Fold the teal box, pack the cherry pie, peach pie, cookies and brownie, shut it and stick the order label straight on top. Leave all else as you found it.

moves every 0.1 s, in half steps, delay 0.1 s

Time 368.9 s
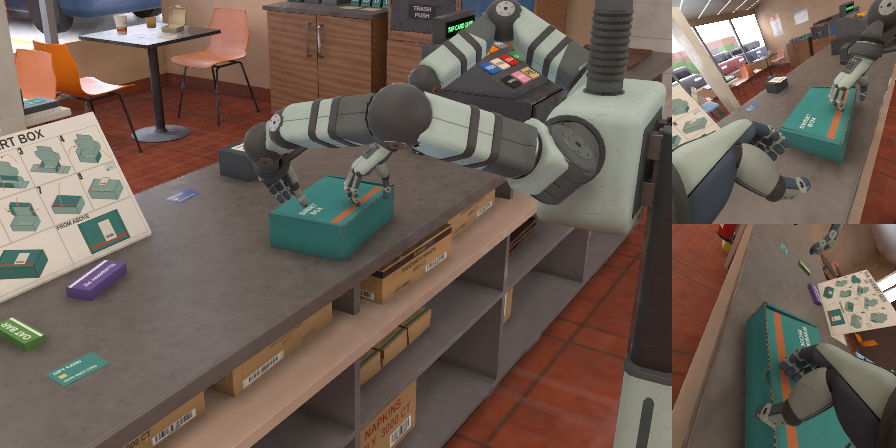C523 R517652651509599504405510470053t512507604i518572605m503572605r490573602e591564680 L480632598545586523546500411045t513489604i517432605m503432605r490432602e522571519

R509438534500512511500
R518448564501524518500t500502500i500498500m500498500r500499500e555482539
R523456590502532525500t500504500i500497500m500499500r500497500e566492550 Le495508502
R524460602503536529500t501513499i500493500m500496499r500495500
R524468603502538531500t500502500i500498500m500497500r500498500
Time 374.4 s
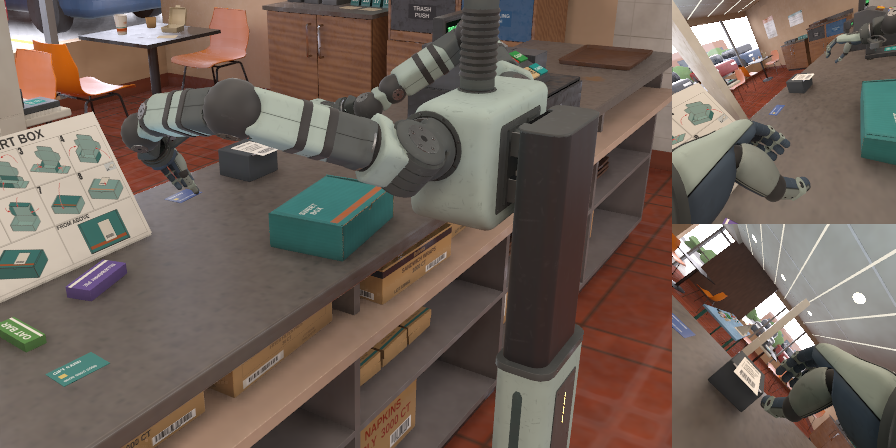C523 R476638733447576537438435544030t513518604i518560605m503561605r490562602e578579713 L427632617546586519538500408045t513489604i517432605m503432605r490432602e462572534

R443570537525500534500t500504500m500499500r500494500
R441560536522500529500t500499500i500499500r500499500
R439544537517498522500t500502500i500497500m500497500r500497500
R442524539i500498500m500499500
R449510537502500505500t500506499i500496499m500499500r500495500
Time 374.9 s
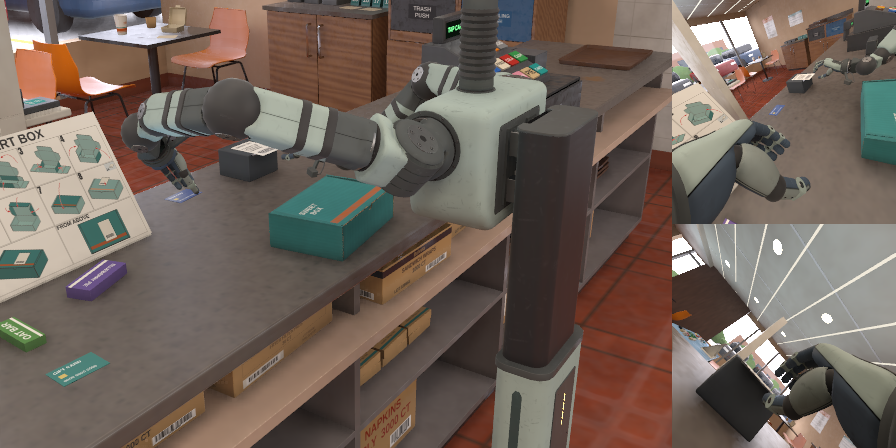C523 R460654744430552549457415530025t513520604i518557605m503559605r490558602e554605707 L427632617546586519538500408045t513489604i517432605m503432605r490432602e462572534

R468498525t500501500i500498500m500499500r500498500
R490498509t500503500i500495500m500495500r500495500
Rt500502500r500494500
Rt500503500i500495500m500495500
Rt499503500i500495500m500495500r500494500
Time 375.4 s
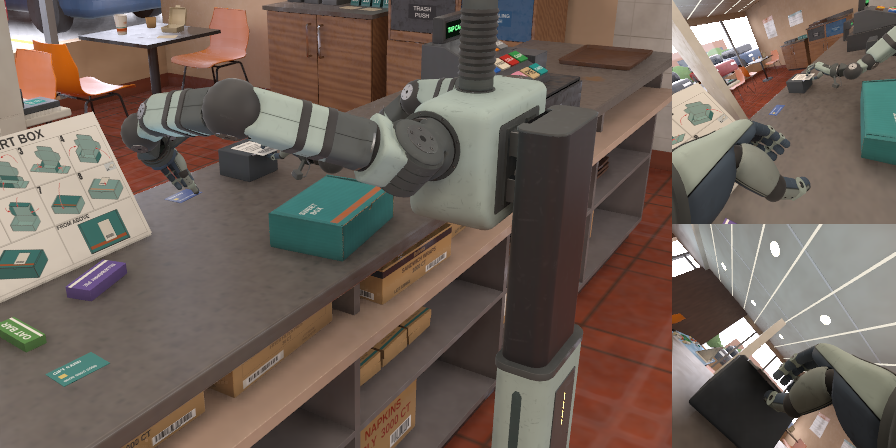C523 R452655750429550549459414529016t513524604i518552605m503554605r490552603e549611704 L427632617546586519538500408045t513489604i517432605m503432605r490432602e462572534

Rt499503500i500495500m500495500r500494500
Rt500503500i500495500m500495500r500494500
Rt500504500i500494500m500495500
Rt500504500m500495500
Rt500504500i500499499m500495500r500499499
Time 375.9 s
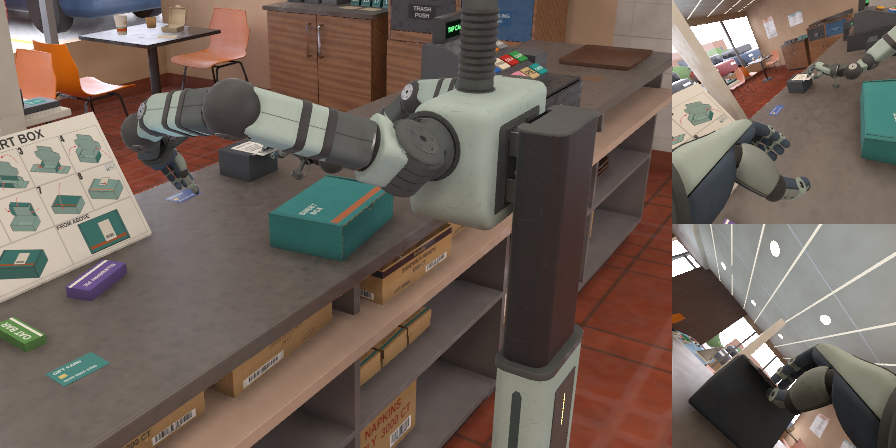C523 R452655750429550550459414529005t513529604i518545606m504547605r490543603e549611704 L427632617547586519538500408045t513489604i517432605m503432605r490432602e462572534

Rt500501500i500497499m500500499r500498499
Rt501505498i499494498m500500499
Rt501508497i499494498m500499499
hold
hold
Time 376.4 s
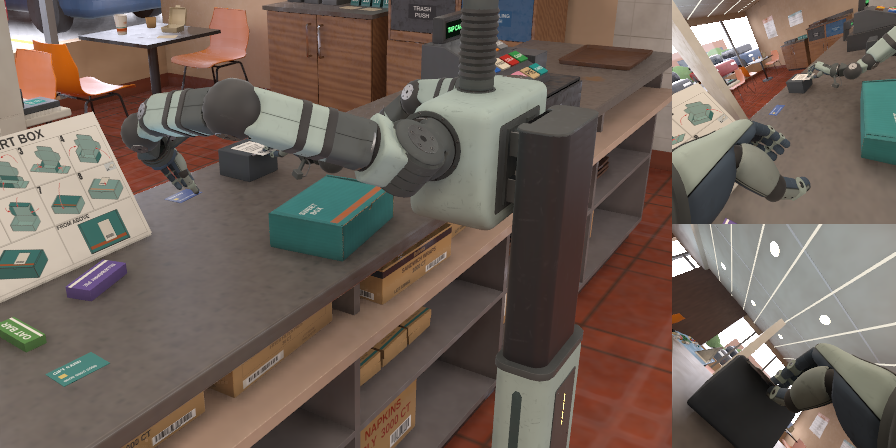C523 R452655750429550550459413529000t513531604i517543606m503545605r490542602e549611704 L427632617546586519538500408045t513489604i517432605m503432605r490432602e462572534

Rm500499499
hold
hold
R509492495
R513480490
R516462487i500493498m500498500r500498499
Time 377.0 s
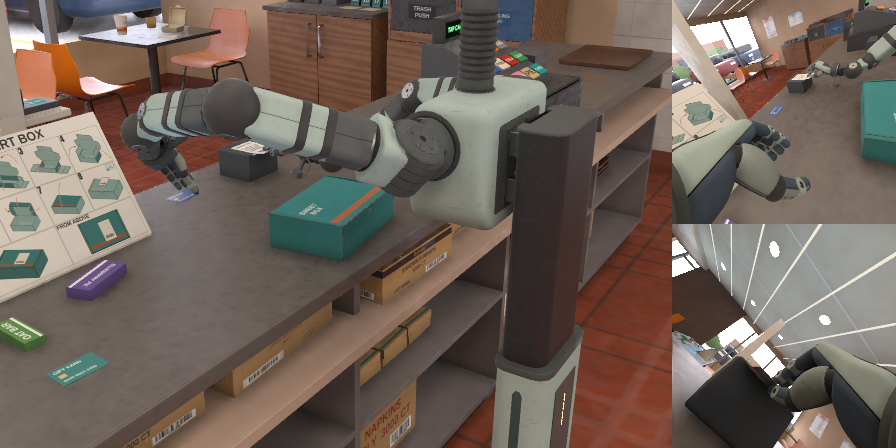C523 R452654749429550550459413529000t513532604i517543606m503544604r490542602e550611704 L427632617547586519538500408045t513489604i517432605m503432605r490432602e462572534

R519442486
R517432490
R515434491t500506498
R519434486i499496498m500498499e532452516
R526432479
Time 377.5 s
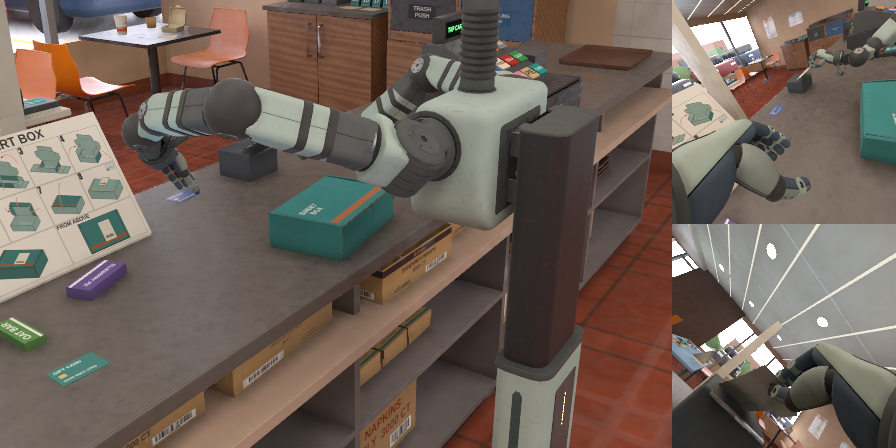C523 R456639747429550550459413529000t513532603i518541605m503543605r489541602e555598708 L427632617546586520538500408045t513489604i517432605m503432605r490432602e462572534

R529438458500496500500
R522452438500490500500
R505472417500482500500
R486488405500476500500
R477496401500474500500
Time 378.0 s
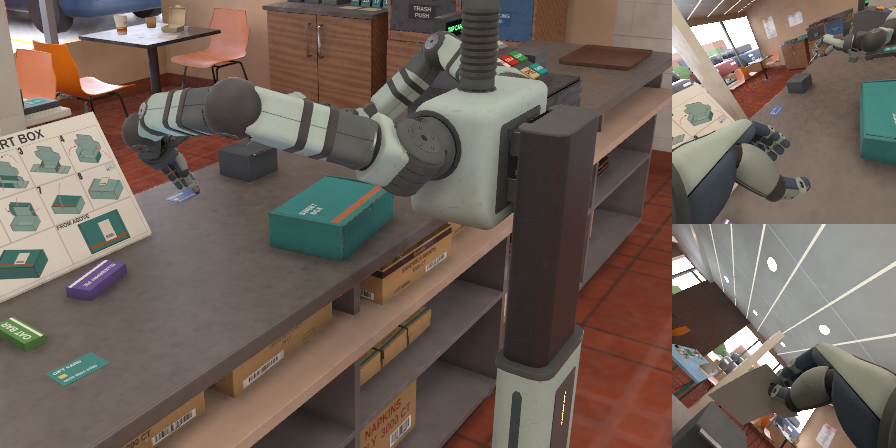C523 R460628731425550543456414525000t512533603i517541605m503543605r489540601e562585710 L427632617546586519538500408045t513489604i517432605m503432605r490432602e462572534

R475498400500474500500e476498490
R477496401499472502500
R479496400499472502500
R479496400500474500500
R477496399500474500500t501505499i500496499m501497498
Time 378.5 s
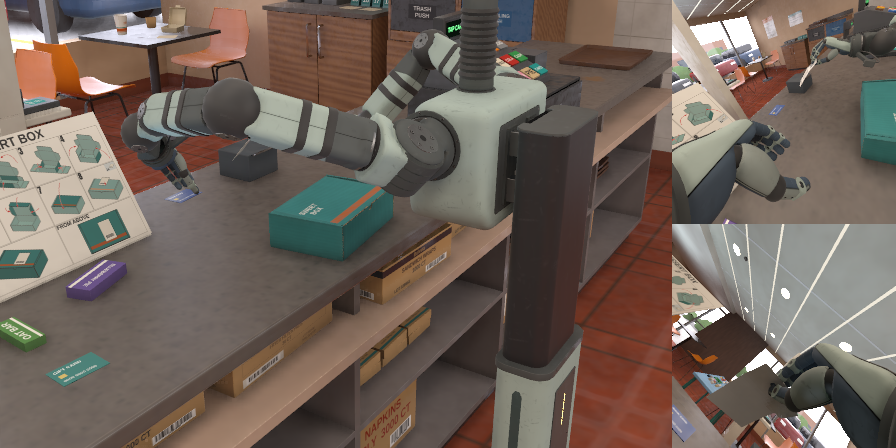C523 R453627705417550524452414514000t512533603i517541605m503543605r489540601e556583707 L427632617546586519538500408045t513489604i517432605m503432605r490432602e462572534

R475496400499474502500
R479498406500474500500
R488498441500484500500
hold
R504498500
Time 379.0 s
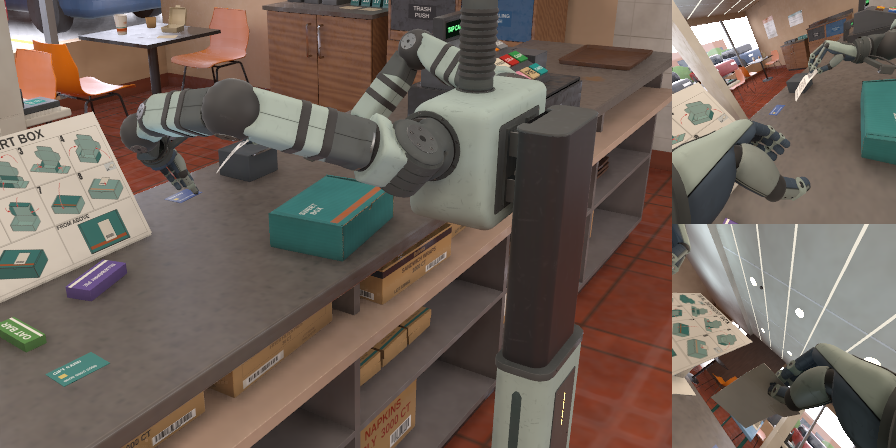C523 R447627683414550508450414505000t513533604i518542605m504543604r489540601e547582701 L427632617547586520538500408045t513489604i517432605m503432605r490432602e462572534

hold
hold
hold
B498502498
B491507491
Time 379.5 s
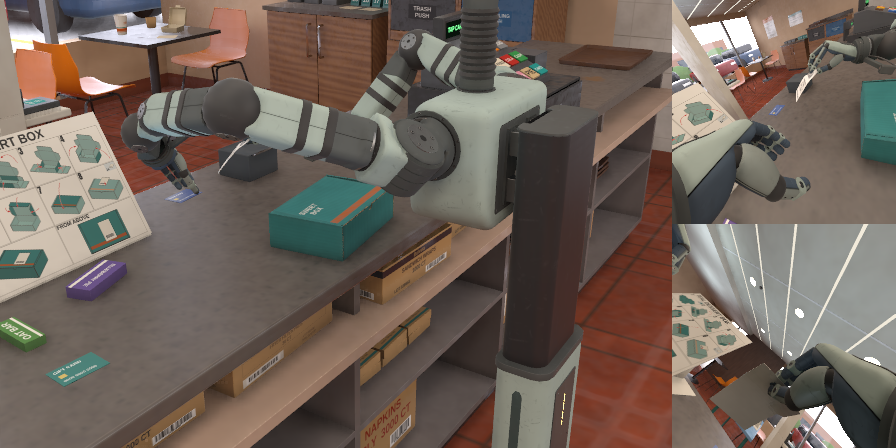C523 R448627683414550508450414505000t513533604i518542605m504543604r489540601e547582701 L427632617547586519538500408045t513489604i517432605m503432605r490432602e462572534

B481514482
B470521472
B462528464
B455534457
B450538452
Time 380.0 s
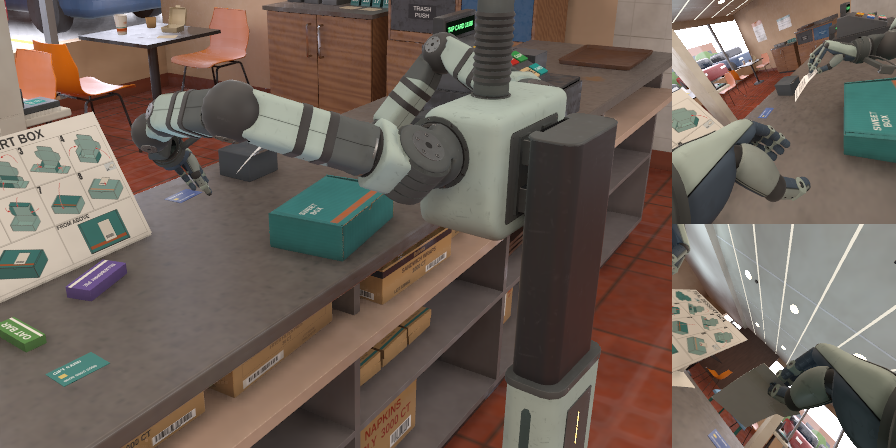C523 R462627679415550516451413510000t513533604i518542605m504543604r489540601e560582690 L436632615548586515529500404045t513489604i517432605m503432605r490432602e463572529

B448540449
B448541449
B449539450
B453536454
B458532459
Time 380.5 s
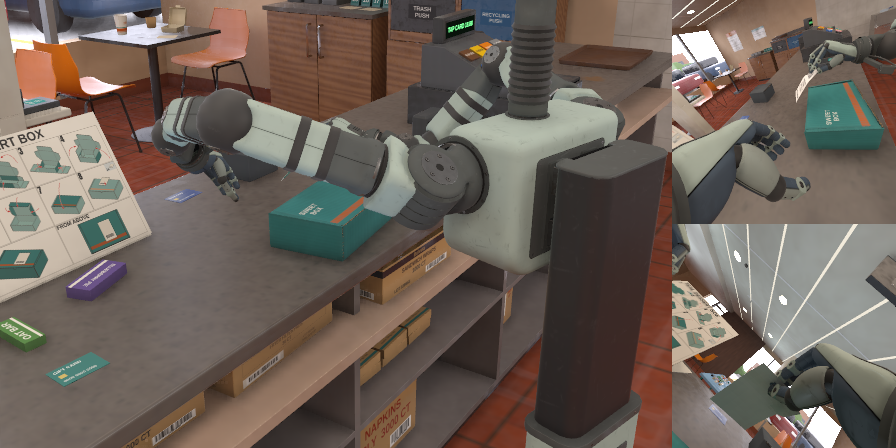C523 R489627664419550531453414518000t513533604i518542605m504543604r489540601e587582657 L451632606550586506512500401045t513489604i517432605m503432605r490432602e462572518

B465526467
B474519475
B485511485
hold
hold
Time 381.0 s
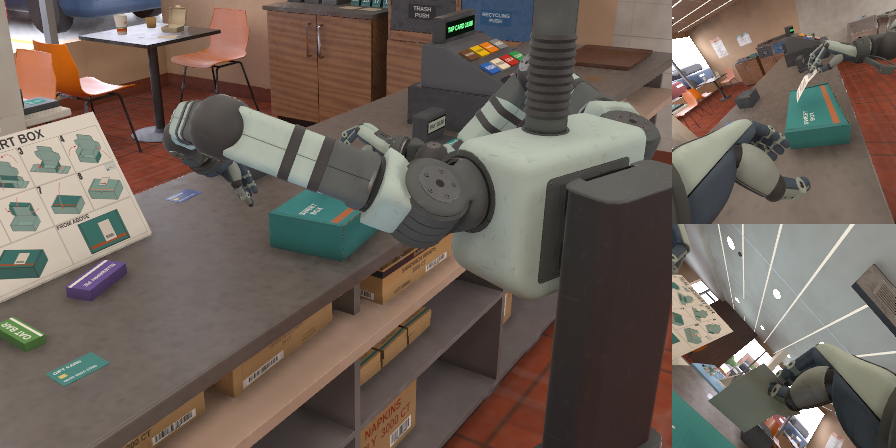C523 R501626654423550539455413522000t513533604i518542605m504543604r489540601e600583636 L458632600550586502502501400045t513489604i517432605m503432605r490432602e461572511

hold
hold
hold
hold
hold
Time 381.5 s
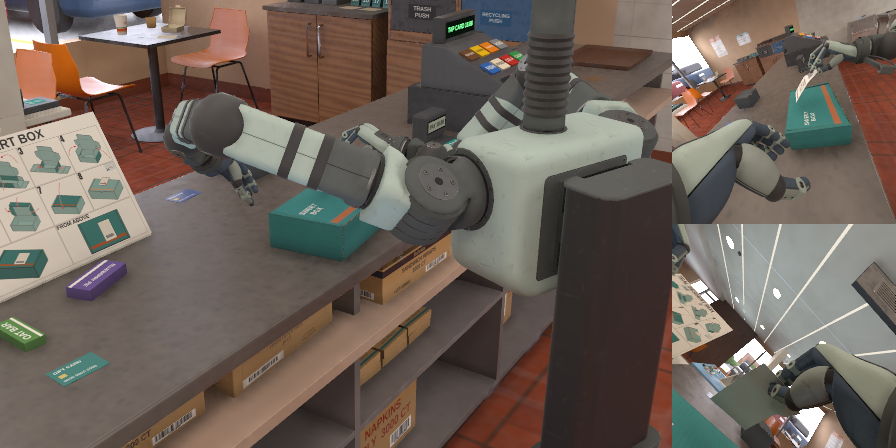C523 R501627655423550539455414523000t513533604i518542605m504543604r489540601e601582636 L458632601550586501502500400045t513489604i517432605m503432605r490432602e461572511

hold
hold
hold
R497522503 L518502519500506511500t500501500i500499500m500499500r500499500
R490544504 L535506536500512520500t500502500i500498500m500498500r500498500
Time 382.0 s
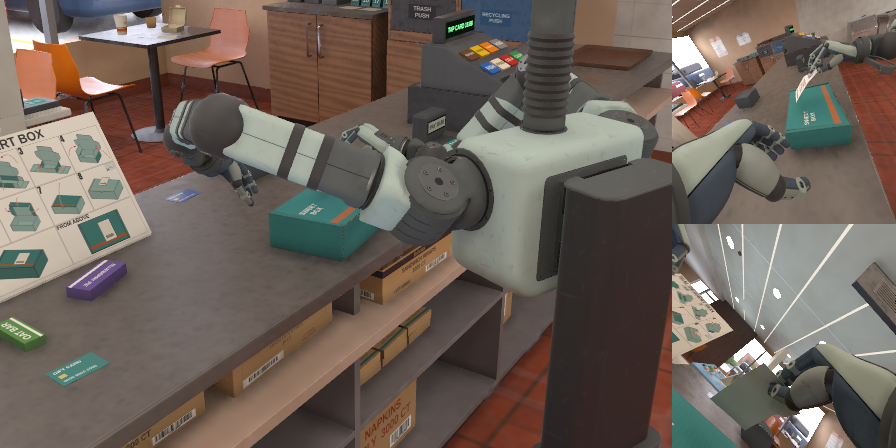C523 R501627655423550539455413523000t513533604i518542605m504543604r489540601e601582636 L458632601550587501502500400045t513489604i517432605m503432605r490432602e461572511

R494550504500502500500 L544508551498516525500t500505500i500495500m500495500r500494500
R504538502 L543508553498516525500t500502501i500499500m500499501r500498500
R512530497 L542508550500514526500t500504501i500497500m500496501r500496500
R516528494 L541508546501514524500t500501500i500499500m500499500r500499500
R515526491 L541508546501514524500t500504500i500495500m500495500r500495500
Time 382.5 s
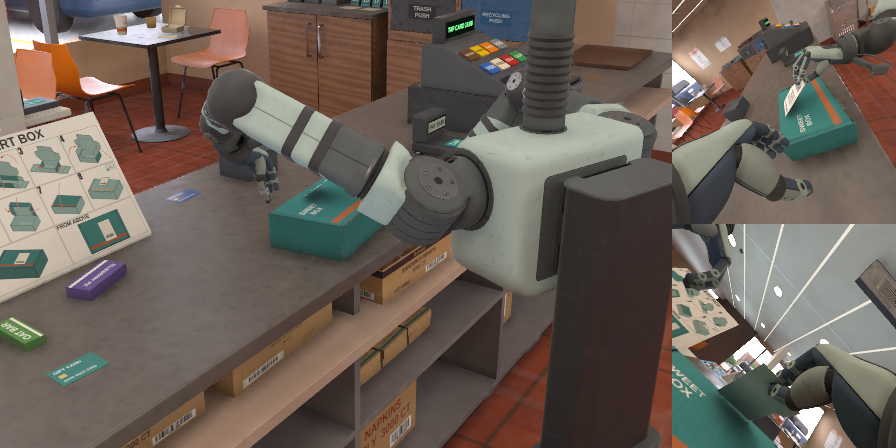C523 R500638656423550539455414523000t513533604i518542605m504543604r489540601e596591636 L467635614529595495488498401053t512494605i517429605m503428606r490428602e465566524

R515528491 L541508548500516526500t500502500i500497500m500498500r500497500
R515528491 L540510549500516526500t500506500i500494500m500495500r500495500
R516528494 L541510548501514524500t500508500i500493500m500493500r500493500
R514528493 L541510548501514524500t500510500i500491500m500490500r500491500
R512526492 L541510548499514523500t500511499i500490499m500489500r500492500
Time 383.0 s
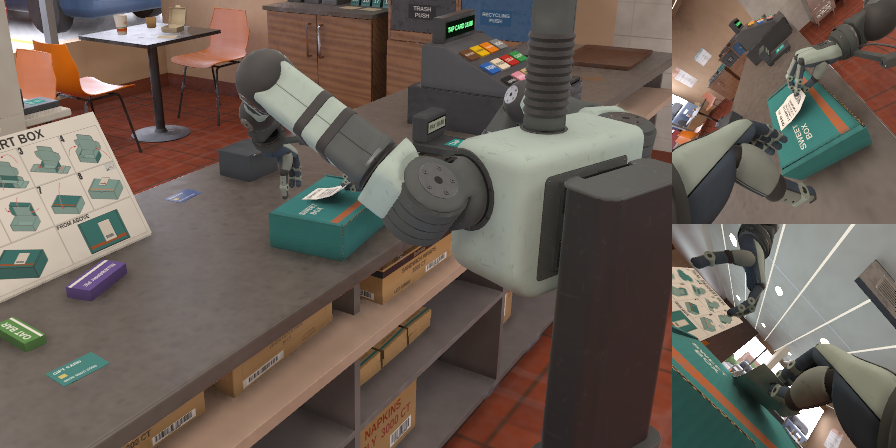C523 R503646654423550539455414523000t513533604i518542605m504543604r489540601e595597636 L476638627507599492476494403068t512501605i518420606m503421606r489420602e474562539

R508516492 L540516554500510515500i500492499m500491500r500491500
L537522561r500494500
L534526564
L533528562t500501500
L529528549
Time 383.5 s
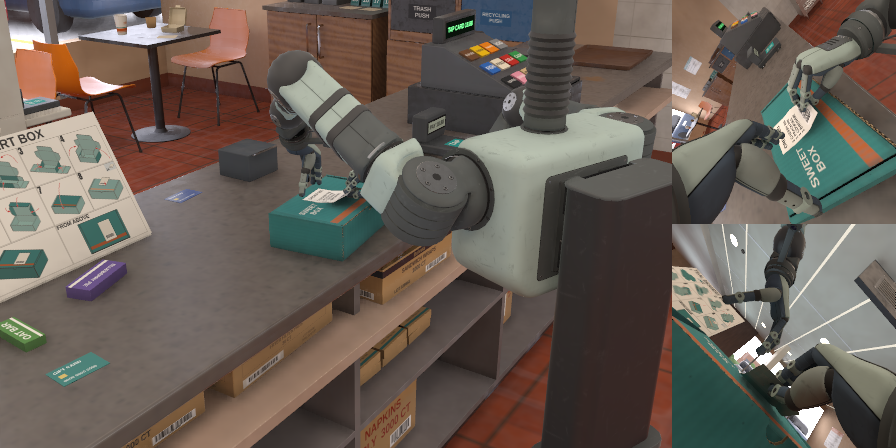C523 R504649654423550539456413523000t513532604i518541605m504543604r489540601e595601636 L485644643497600492471491405081t512510603i518412605m503410606r489410602e484566555

L525524534
L515514517
hold
hold
hold
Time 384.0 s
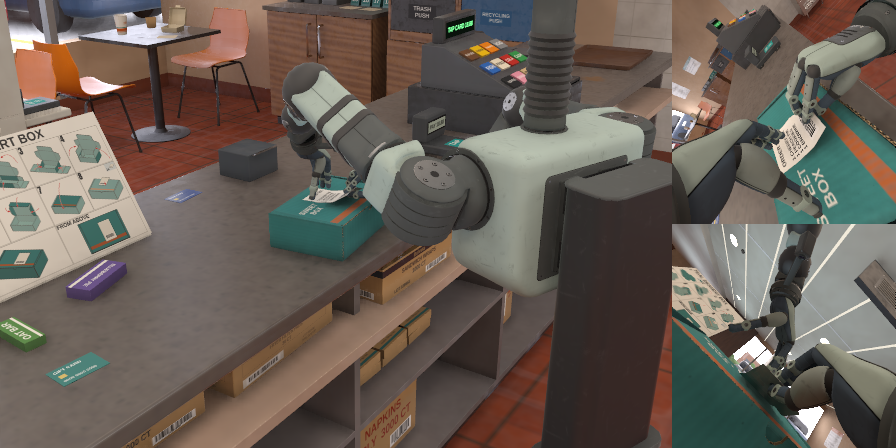C523 R504649654423550539456413523000t513532604i518541605m504543604r489540601e595600636 L489648649497600492471491405081t512510603i518413605m503410606r489410602e489572563

hold
hold
R502500496 L498498495
hold
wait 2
L502506496
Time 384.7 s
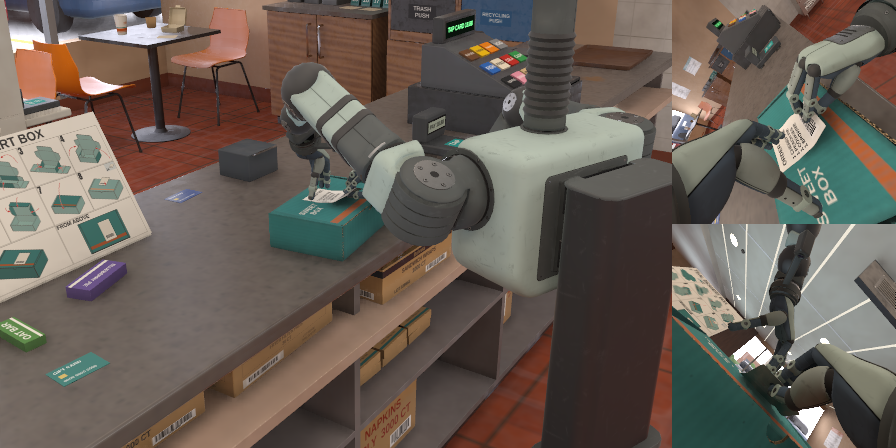C523 R505649654423550539456413523000t513532604i518541605m504543604r489540601e595601636 L489648649497600492471492405081t512510603i518413605m503410606r489410602e489572563

L502518496
L502526496
L502524496
L502518496
L502510496
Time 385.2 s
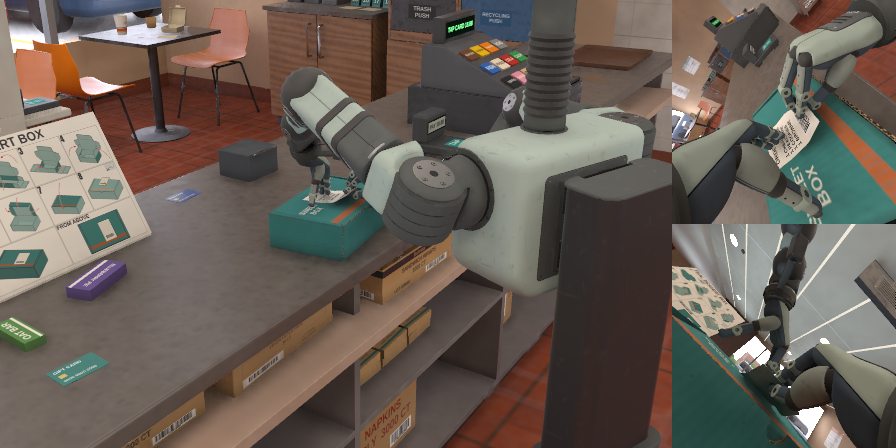C523 R504649654423550539456413523000t513532604i518541605m504543604r489540601e595601636 L489653649497600492471492405081t512510603i518413605m503410606r489410602e488574563

hold
Rt501507498
hold
Lm500499500
hold
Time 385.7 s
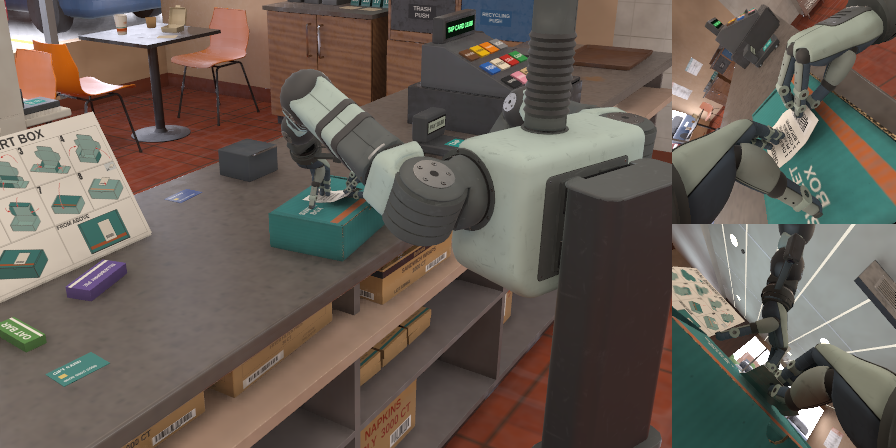C523 R505649654423550539456413523000t512532604i518542605m504542604r489540601e595601636 L489653649497600493471493405081t512510603i517413605m503411605r489410602e488575563

R499498497
hold
Rt501504499i500498499m500499499
Rt501500500i500501500m500499500
Rt500499500m500501500r500501500
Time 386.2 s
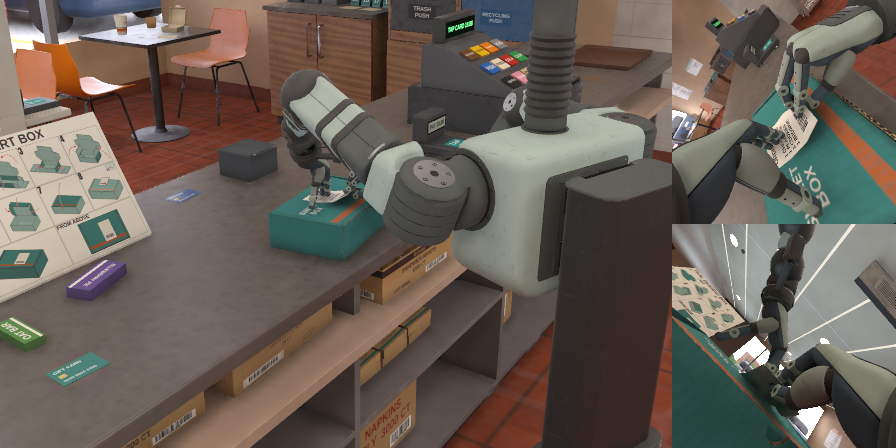C523 R504649654423550539456413523000t512532604i518541605m504543604r489540601e595601636 L489653649497600493471493405081t512510603i517413605m503411605r489410602e488575563

hold
Rt500499500i500503501m500502500r500502500 Lm501498500
Rm500502500r500502500
Rt501496499i500509501m500505500r500506500
Rt501494500i500511501m500506501r500509500
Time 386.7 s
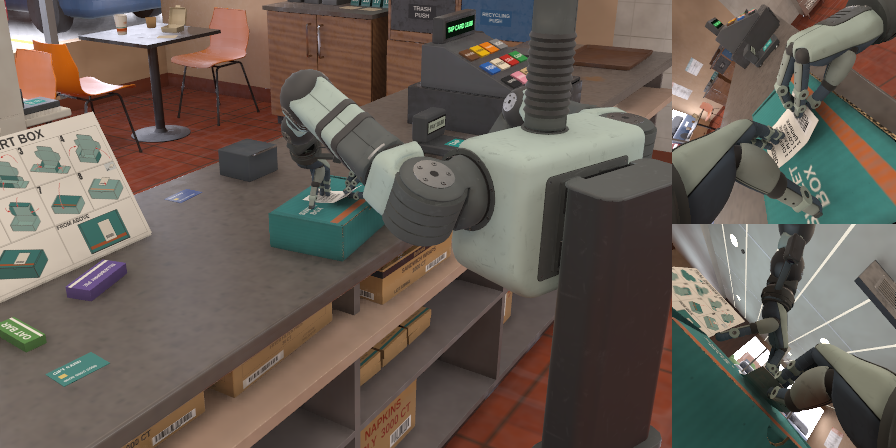C523 R504649653423550539456413523000t512530604i518542605m504544604r490542601e595601636 L489653649497600493471493405081t512510603i517413605m504411605r489410602e488575563

Rt501493500i500509500r500508501
Rm499504501 Lm500498500
Rt502497500i500503498
Rr500501500
Rt502497500i500502499m500502500r500503500
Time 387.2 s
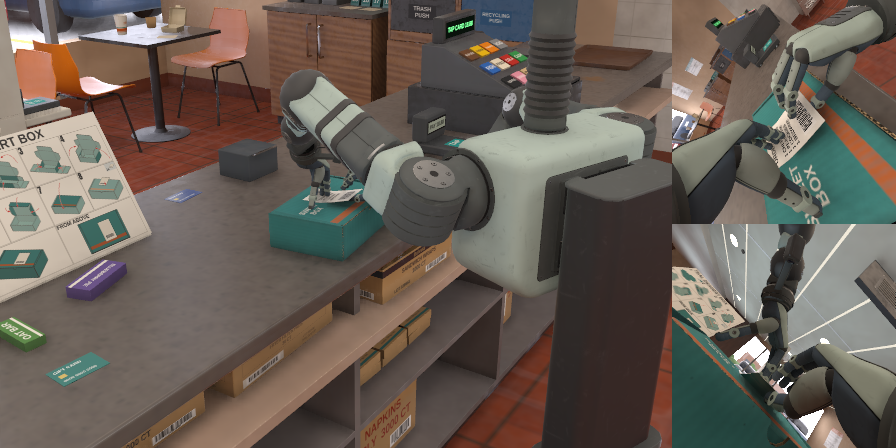C523 R504649653423550539456413523016t512523604i518551606m503551605r489551602e595601636 L489653649497600493471493405081t512510603i517412605m504410605r489410602e488575563

Ri500502500
R512498492t501496500i500503500m500504500r500504500 Lm500498501
R531498483t501497500e521506507
R550496475t501496500i500505500m500505500r500504500e543512512 Lm499499501
R558494475499500497500t499500500e563514516
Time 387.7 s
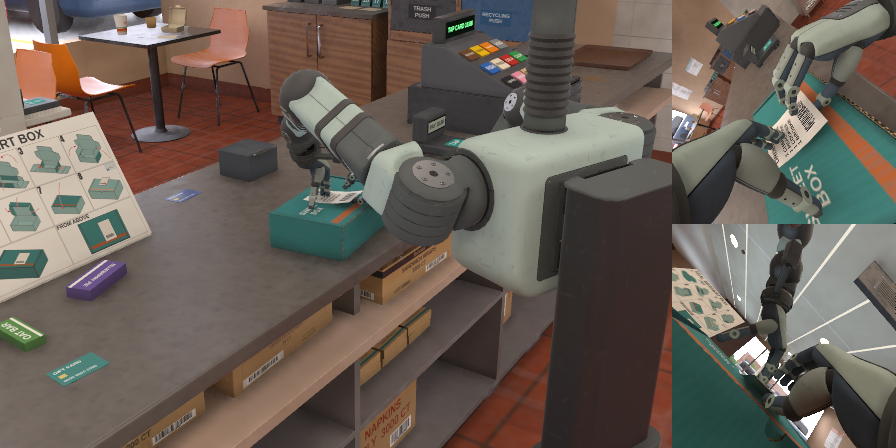C523 R507649652423550539455413523023t513519604i517554605m503555605r489555602e596601637 L489653649498600493471493405081t512510603i517412605m504410605r489410602e488575563

R558484486496500494500t499498500i500506500m500505500r500505500e578496516
R556472500492500488500t499500500e588464513
R551462513492498483500t500498500i500504500m500504500r500505500e582430506
R550462515491498481500i500503500m500504500r500504500e575416497
R549462517489500480500 Lm500499500
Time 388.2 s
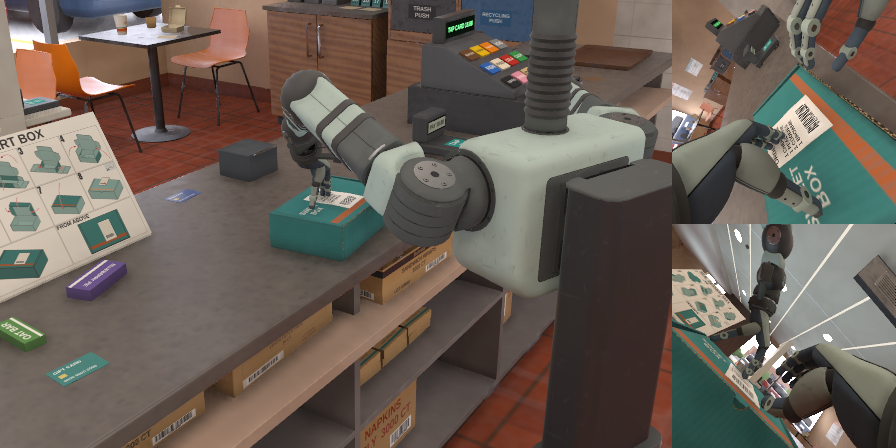C523 R522644650427558537449418526031t513517604i518561605m503561605r489561602e616595640 L489653649497600494471493405081t512510603i517412605m503410606r489410602e488575563

R550460515489500480500
R538468512492500483500
R519484506495500491500
R504498500
Lm500500499
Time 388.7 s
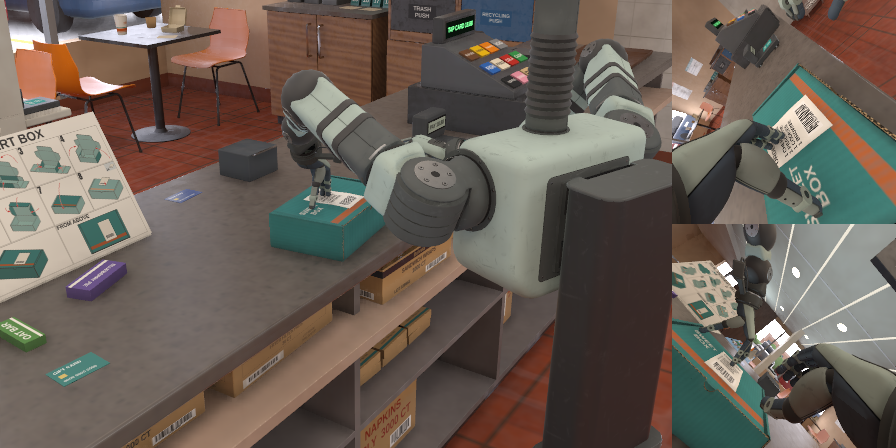C523 R532636654436570532438429532035t513516604i518563605m503564605r489564602e631577635 L489653649497600493471493405081t512510603i517412605m503410605r489410602e488575563

hold
hold
hold
R496498498 Lm500500501
hold
L500506496
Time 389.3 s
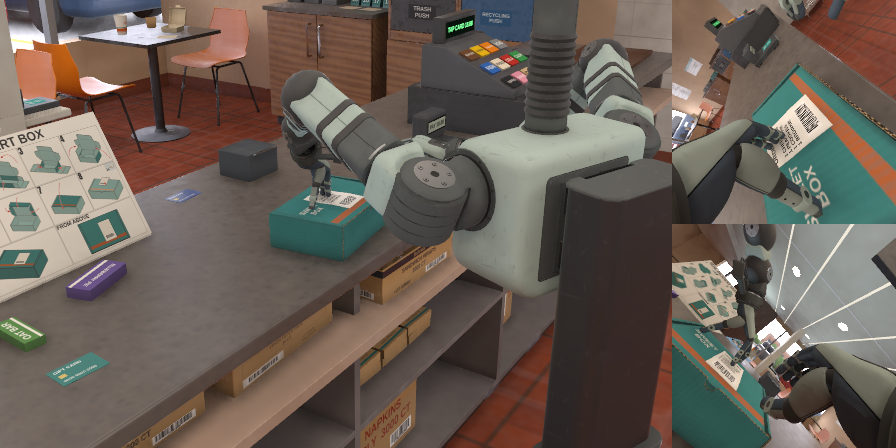C523 R532636654437570532438429532035t513516604i518563605m503564605r489564602e631577635 L489654649497600493471493405081t512510603i517412605m503410604r489410602e488575563

Lm500501501
hold
R499500502500498496500t500498500i500502500m500501500r500502500
R494506515495488481500t500494500i500506500m500505500r500505500
R488510529491478466500t500498500i500502500m500501500r500501500 Lm500500501
R487512540487474458500t500496500i500504500m500504500r500503500
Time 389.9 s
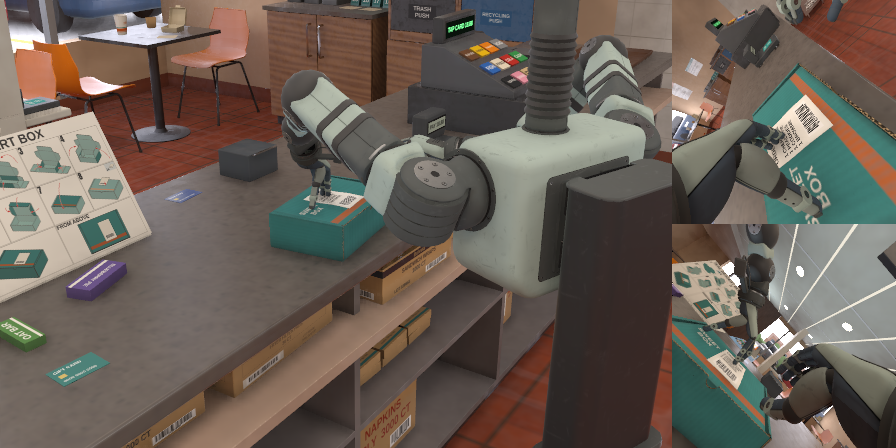C523 R532637655440574529432433531038t513514604i518565605m503565605r489566602e630574635 L489653649497600494471493405081t512510603i517412605m503411605r489410602e488575563

R489516541485474454500t500498500i500501500m500501500r500501500
R489516541485476454500t500495500i500505500m500505500r500505500
R489516541486476455500t500495500m500505500r500505500 L500506496
R487524536489478460500i500504500m500504500
R488534529491484470500
